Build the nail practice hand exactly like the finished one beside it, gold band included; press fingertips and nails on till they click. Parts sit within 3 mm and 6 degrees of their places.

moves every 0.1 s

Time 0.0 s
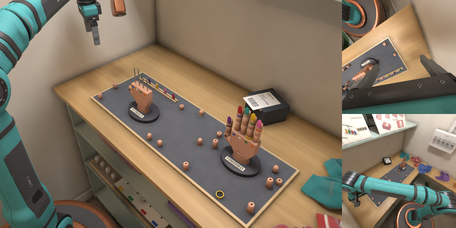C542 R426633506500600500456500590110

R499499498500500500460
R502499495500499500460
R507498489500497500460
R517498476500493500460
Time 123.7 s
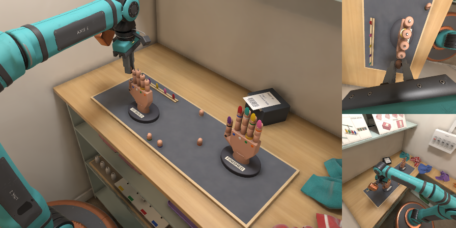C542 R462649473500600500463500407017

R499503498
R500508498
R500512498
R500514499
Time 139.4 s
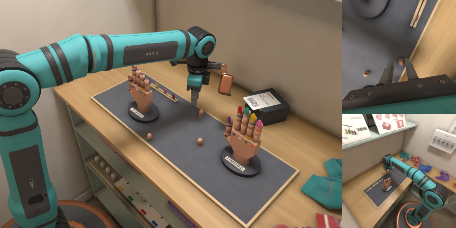C542 R522674458499600500530500596031

R523520494500534499500
R516514496500523499500
R508507498500513499500
hold
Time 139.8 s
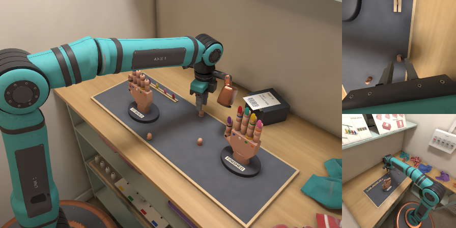C542 R527678457500600500553500585031

hold
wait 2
R500503499500501500500
R500508500500503500500
R500515500500504500500
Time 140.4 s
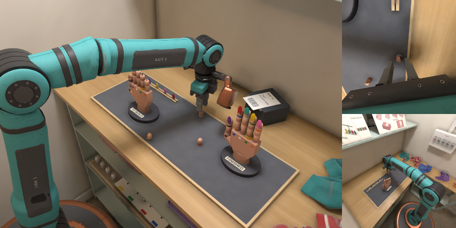C542 R528680457500600500555500583031

R499520501500504500500
R499519500500503500500
R499516500
hold
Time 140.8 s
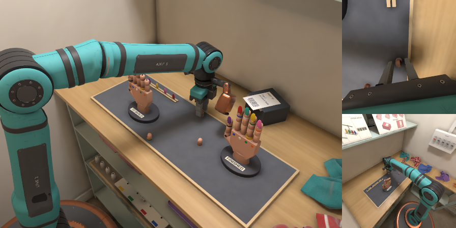C542 R528686457500600500558500581031

R499504499
hold
R500499499500500500469
hold
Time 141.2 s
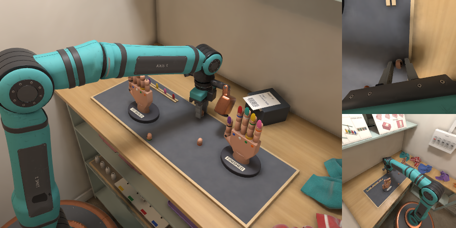C542 R528687457500600500558500581030

hold
hold
hold
R499499500
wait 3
R498494500500499500500
R497487500500496500500
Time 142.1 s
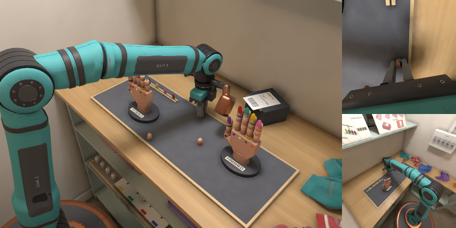C542 R528687457500600500558500581017

R492476500500489500500
R486467501500480500500
R478459502500469500500
R472456503500460500500
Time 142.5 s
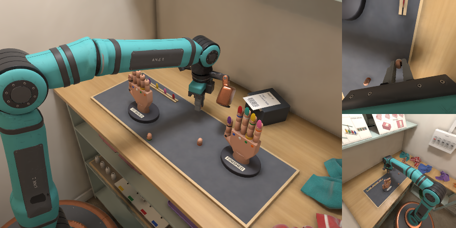C542 R524678458500600500542500591017

R469454503500454500500
R467453503500452500500
R466453503500451500500
R465453503500450501500
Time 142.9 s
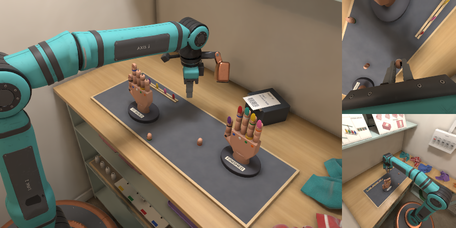C542 R514664459500600499491501600017

R465453503500449501500
R465454503501449501500
R466454503501449501500
R465454503501450500500
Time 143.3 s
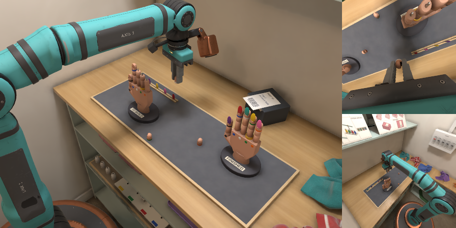C542 R503649460500600500439500579017

R465455504500450500500
R465458504500450500500
R465467503500449501500
R466478503500449501500
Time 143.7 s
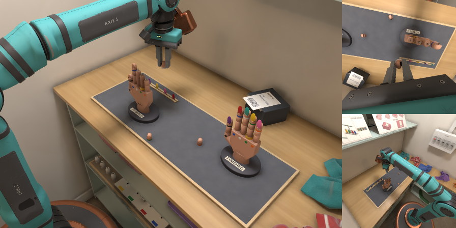C542 R492636462501600500406501534017

R466488503500449501500
R466494503500450500500
R466497503500450500500
R466498503501451501500
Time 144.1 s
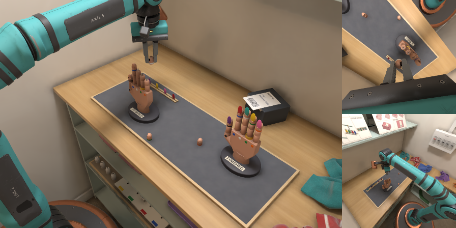C542 R481633463501600499403501478017

R469498503501455501500
R474499502500462501500
R481499501500473500500
R487499501500482500500
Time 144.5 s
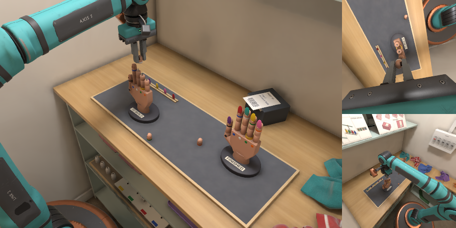C542 R473633464500600500422500437017

hold
hold
hold
hold
hold
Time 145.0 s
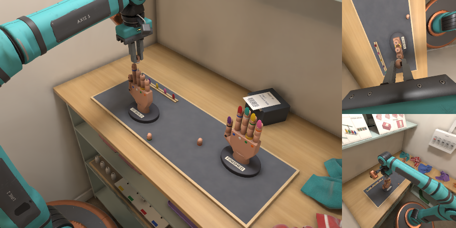C542 R471633464500600500427500431017

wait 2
R499504499
R499509499
R499513499
R499514499
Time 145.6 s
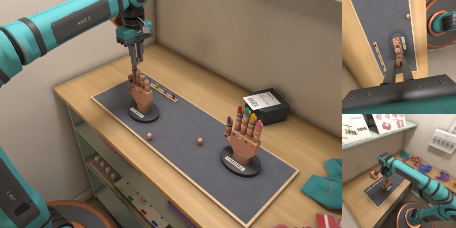C542 R471635464500600500427500431017

R499512499
R499509499
R499508499
R499508499
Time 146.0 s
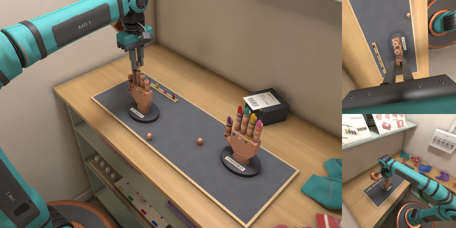C542 R471639464500600500427500431017

R499509499
R500511499
R499511499
R499512499
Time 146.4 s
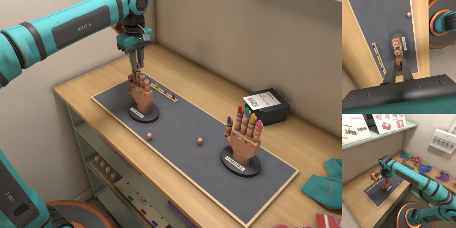C542 R471641464501600501427501431017

R499511499
hold
R499503499
R499498499
R499497499
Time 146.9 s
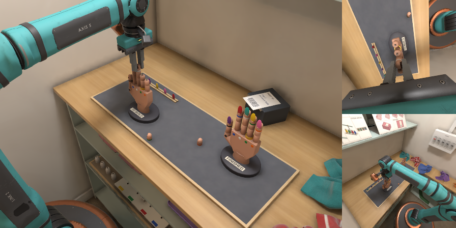C542 R471642464500600500427501431017

hold
hold
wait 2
R499498499500500500510
R499498499500500500509
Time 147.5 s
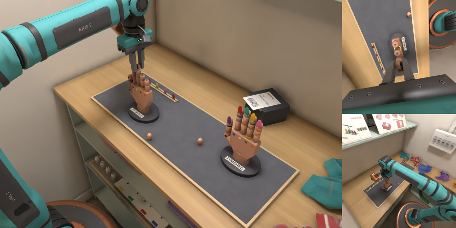C542 R471641464500600500427500431027

hold
hold
hold
hold
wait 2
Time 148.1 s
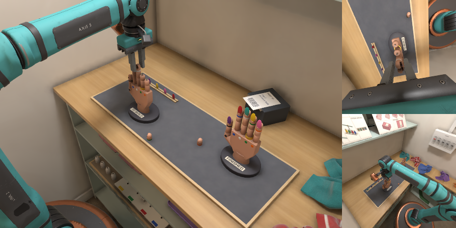C542 R471641464500600500427500431026

R499491499
R499482499
R500476496500502500500
R501476493500505500505
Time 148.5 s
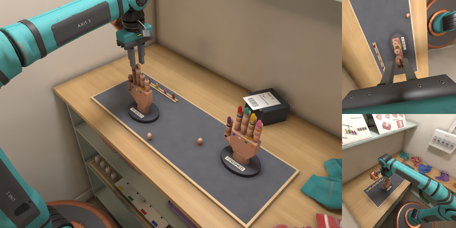C542 R471636464500600500427500432026

R503483484500514500500
R506490474500523500500
R508499462500533500500
R510507452500541500500
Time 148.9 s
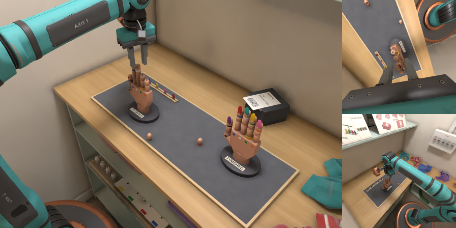C542 R473634455500600500411500454031

R512522446500546500500
R512537444500548500500
R512552446500547499500
R511563450499544499500
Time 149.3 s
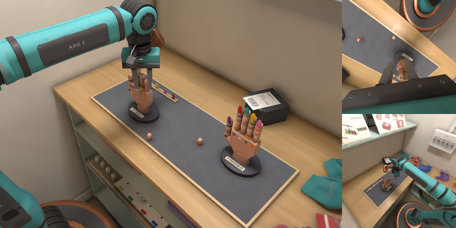C542 R477646438499600501400499504031

R509571457499538499500
R507575464499531499500
R504570475500521499500
R502561485500512499500
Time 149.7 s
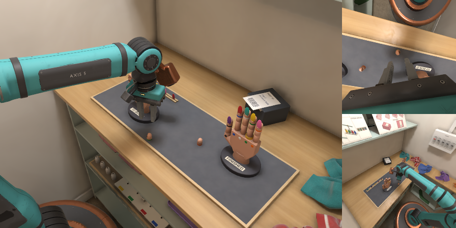C542 R480669427500600500407500537031

R501543493500506500500
R500527497
R499513499
hold
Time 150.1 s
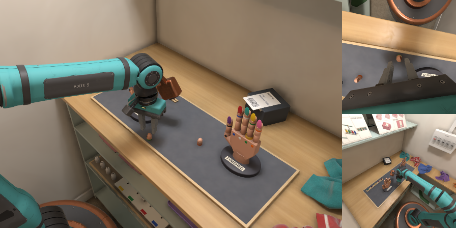C542 R480678426500600500408500540031

R499501500
hold
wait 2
R499503499
R499508500
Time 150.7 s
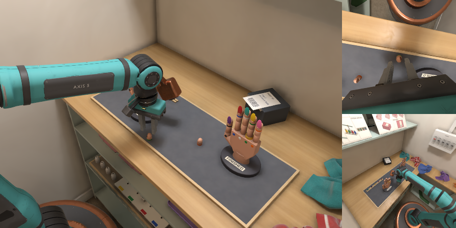C542 R480679426500600500408500540031

R499515500
R500520500
R500520500
R499517500
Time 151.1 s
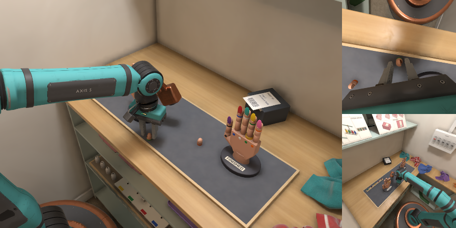C542 R480685426500600500408500540031

R499510500
hold
hold
R499499499500500499469
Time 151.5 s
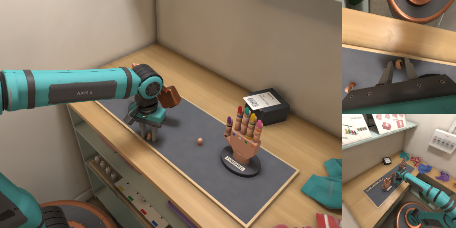C542 R480687427500600500408500540029

hold
hold
R500499500500500500500
hold
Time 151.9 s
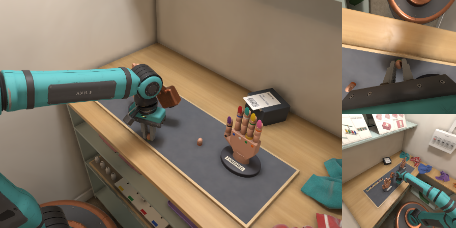C542 R480687426500600500408500540017

hold
R499499499
hold
hold
R499492500
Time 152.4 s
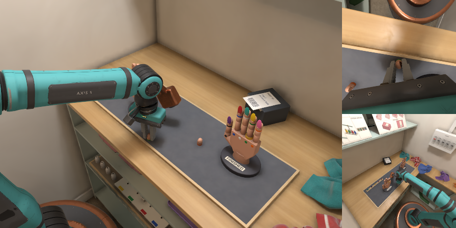C542 R480687426500600500408500540017

R499482500
R499465500
R499450501500498500500
R499438506500494500500
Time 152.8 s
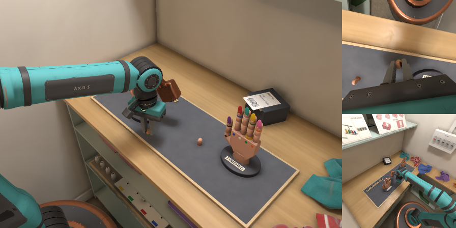C542 R480679427500600500408500540017

R498431513500488500500
R496429523500479500500
R494428532500470500500
R492430540500462500500
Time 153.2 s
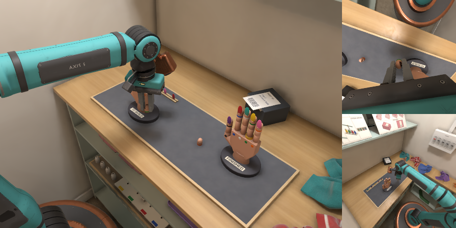C542 R479656433501600500402501521017

R492434546500457501500
R491445549500455501500
R491459550500454501500
R491475546500457501500
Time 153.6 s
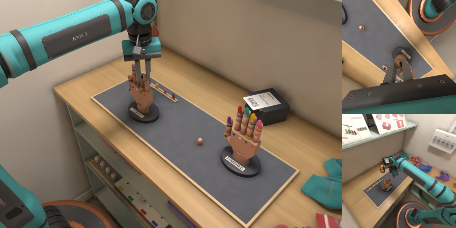C542 R477638448501600500404500473017

R492488540500463500500
R494495530500472500500
R496498520501482500500
R497499510501490501500
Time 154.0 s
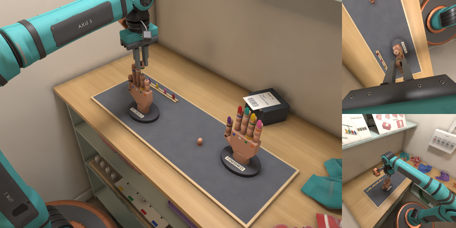C542 R475635459501600500419500441017

R498499504
hold
hold
hold
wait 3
